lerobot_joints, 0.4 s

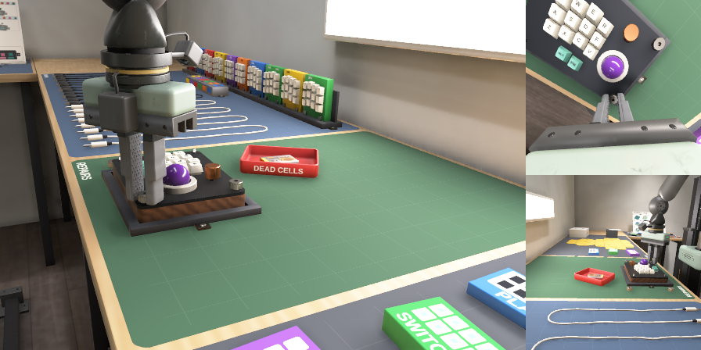R joints 42 24 -30 133 25 28 136, 170 -341 43, 0 0 -100, -75 -66 0, 15. Torso joints 483. Base. Camera -315 -247 235, 84 -42 -34, -43 -90 3
{"j1.pos": 42.1, "j2.pos": 24.1, "j3.pos": -30.2, "j4.pos": 132.8, "j5.pos": 25.3, "j6.pos": 28.4, "j7.pos": 135.8, "grip.pos": 14, "t1.pos": 482.5, "forward.pos": 0.0, "left.pos": 0.0, "turn_left.pos": 0.0}

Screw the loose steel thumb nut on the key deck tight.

{"j1.pos": 42.3, "j2.pos": 24.3, "j3.pos": -30.2, "j4.pos": 132.8, "j5.pos": 25.8, "j6.pos": 28.3, "j7.pos": 136.3, "grip.pos": 27, "t1.pos": 482.4, "forward.pos": -0.1, "left.pos": 0.0, "turn_left.pos": 0.0}
